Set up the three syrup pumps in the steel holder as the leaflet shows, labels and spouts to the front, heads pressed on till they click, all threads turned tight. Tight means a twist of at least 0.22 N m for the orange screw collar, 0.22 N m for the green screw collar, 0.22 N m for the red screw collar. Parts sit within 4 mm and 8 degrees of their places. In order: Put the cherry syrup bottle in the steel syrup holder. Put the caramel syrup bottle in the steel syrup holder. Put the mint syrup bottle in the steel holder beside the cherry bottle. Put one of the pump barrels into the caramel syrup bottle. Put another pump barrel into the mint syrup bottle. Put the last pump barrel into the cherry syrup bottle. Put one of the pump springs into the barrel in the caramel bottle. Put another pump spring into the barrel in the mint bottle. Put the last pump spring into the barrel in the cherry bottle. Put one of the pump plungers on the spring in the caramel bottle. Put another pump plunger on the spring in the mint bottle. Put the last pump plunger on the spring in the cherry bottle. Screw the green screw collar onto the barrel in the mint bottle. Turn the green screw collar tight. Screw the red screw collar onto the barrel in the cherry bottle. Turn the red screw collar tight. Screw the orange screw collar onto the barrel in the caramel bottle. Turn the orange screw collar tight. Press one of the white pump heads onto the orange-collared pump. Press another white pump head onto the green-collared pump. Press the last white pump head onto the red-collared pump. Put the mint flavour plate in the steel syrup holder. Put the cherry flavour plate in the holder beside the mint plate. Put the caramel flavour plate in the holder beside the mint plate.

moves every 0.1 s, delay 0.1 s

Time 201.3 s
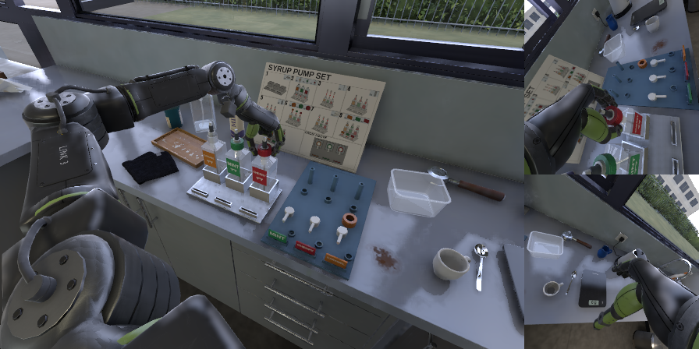C541 R625551303500600500574500567096t515488623i521606624m504606625r487607622l472604602e615541221 L503602392500600500402500482034t515478624i525428625m506429625r490457556l478458551e424552337 E548541

L499499498500464501500t500503500i499498500m500498500r500501503l500501503
L500499498500459501500t500501500i499501500r500502507l501502506
L500498498501459500500t500499500r500501503l501500503
L500498498501459500500r500500502l500500503
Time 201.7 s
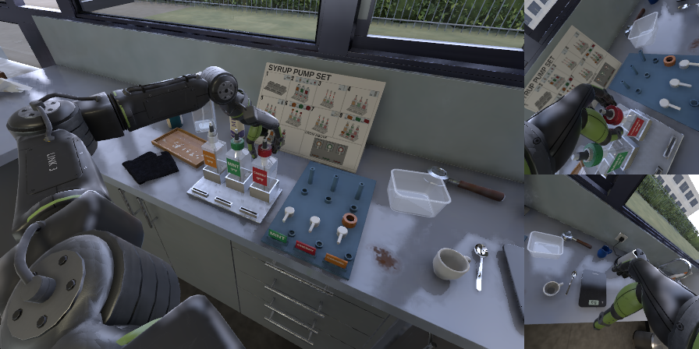C541 R625551303500600500574500567096t515488623i521606624m504606625r487607622l472604602e615541221 L503602391499600499424499435040t515481624i524426625m506426625r490459561l478460556e420554335 E548541

L500498499500457500500r500500502l500500502
Re499499501 L501499499500454500500e519488513
L501499498501451500500r500500502
L500497499501448501500r500500502l501500501
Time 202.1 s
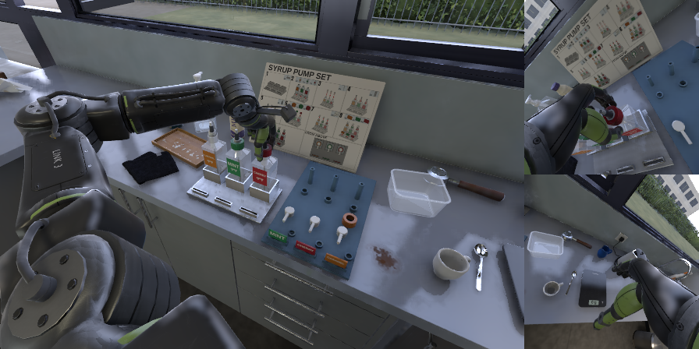C541 R625551303500600500574500567096t515488623i521606624m504606625r487607622l472604602e615541221 L503602391500600499478499402039t515481624i524426625m506426625r490459563l478460558e427550339 E548541

L500499498500446501500r500500502e544481521
L500498498500446501500
L500498498500445501500r500501501l500501501
L500498498500445501500e551490513
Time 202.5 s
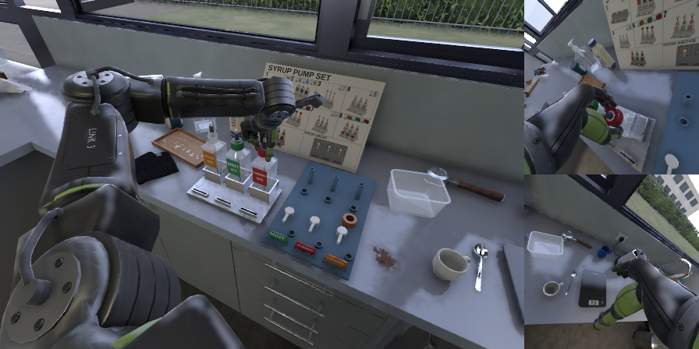C541 R625551303500600500574500567096t515488623i521606624m504606625r487607622l472604602e615541221 L502602391500600500554500416039t515481624i524426625m506426625r490459565l479460559e445544347 E548541

L500498497499445501500
L500498497499446500500e545498507
L501499497500456500500t500490500i500505500m500510500e535497503
L501498498500474500500
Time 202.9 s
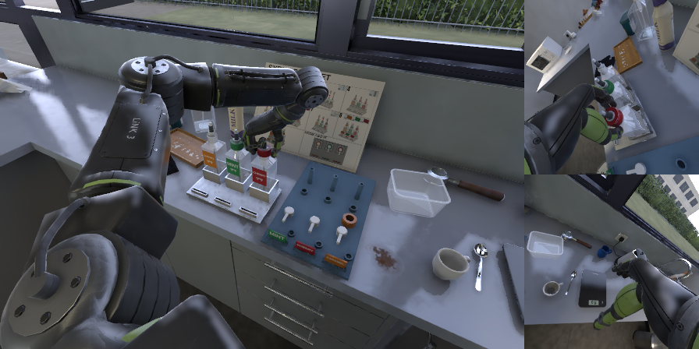C541 R625551303500600500574500567096t515488623i521606624m504606625r487607622l472604602e615541221 L502602391500600500598500480039t516480624i524427625m506426625r490460566l479461560e462542350 E548541

L500498498500489500500t499496500i500505500m500505500
Lt500494498m500504498e507496500
Lt501480494i499509497m499510495r500499498l500499498
L500498499500500500500t503466488i498515495m499516493r500500497l501500497
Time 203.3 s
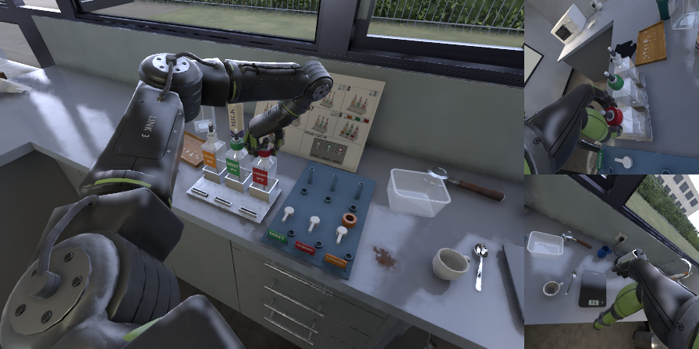C541 R625551303500600500574500567096t515488623i521606624m504606625r487607622l472604602e615541221 L503602391500600500600500496031t515477624i524431626m506431626r490460566l479461560e464540350 E548541

Lt504463486i498517495m499518493r500500497l501499497
Lr500500497l501499497
Lt504468488i498515496m500516494r500500497
Lt503475492i498512497m500513495r500500497l500500498
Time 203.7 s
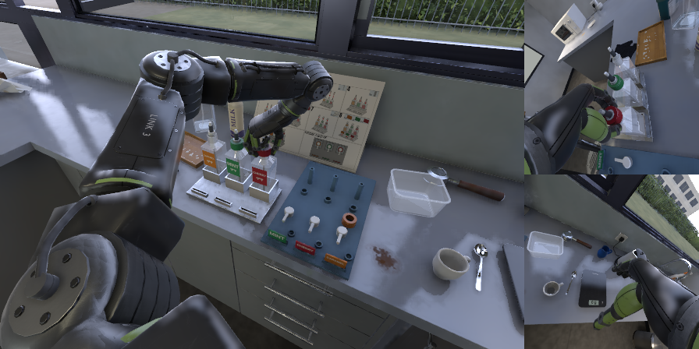C541 R625551303500600500574500567096t515488623i521606624m504606625r487607622l472604602e615541221 L503602391500600500600500496028t515475624i524431625m506431625r490460562l479460556e465541350 E548541

L498498498t502476493r500500497l500500498
Lt502477493i498512497l500500498
Li498511497m500512496r500499497l500499498
Lt502478493l500499498
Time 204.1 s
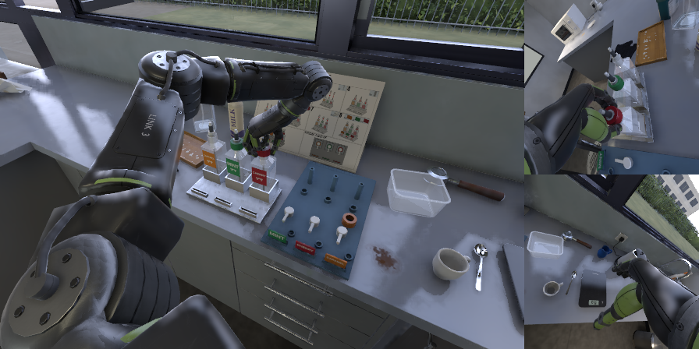C541 R625551303500600500574500567096t515488623i521606624m504606625r487607622l472604602e615541221 L502602391500600500600500496029t515475624i524431625m506431625r490460559l479460553e464541350 E548541

Ll500499498
L500498498500501500500t502477493r499499499
L500498498500508500500t502476493i498512497m500513495l500499499
L500498498500517500500
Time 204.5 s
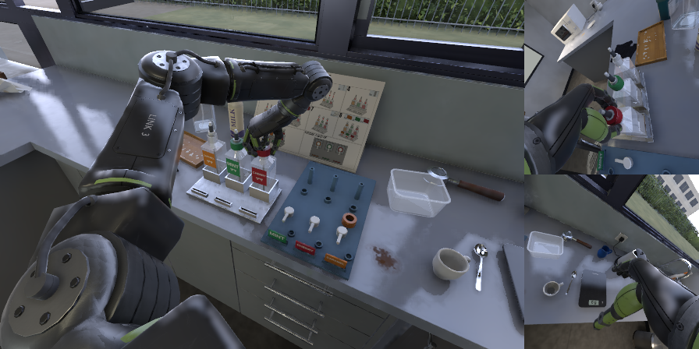C541 R625551303500600500574500567096t515488623i521606624m504606625r487607622l472604602e615541221 L502602391500600500600500494029t515475624i524431625m506431625r490459557l478459551e463540350 E548541

L499498499500533500500r500498499
L499498499500548500500
L498499498500555500500
L498499498500555500500t502472490i499514496m500515494e455506490
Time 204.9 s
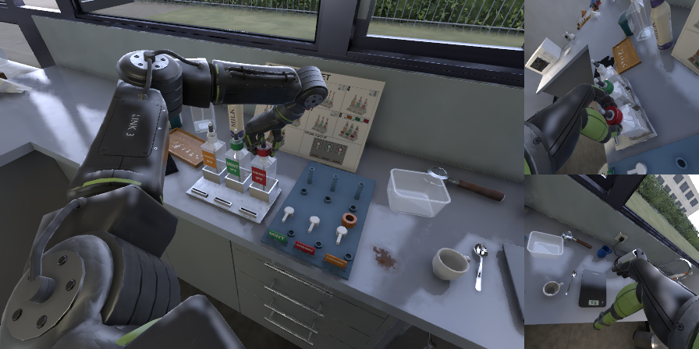C541 R625551303500600500574500567096t515488623i521606624m504606625r487607622l472604602e615541221 L502602391500600499581500442029t516475624i523431625m506432625r490457556l478458551e449541348 E548541

L499499499500555500500t502468489i498516496m500516494
L500499499500555499500t503465487i498517495m499518493
L500499499500555499500
L500498500500555499500t503466487m499517493
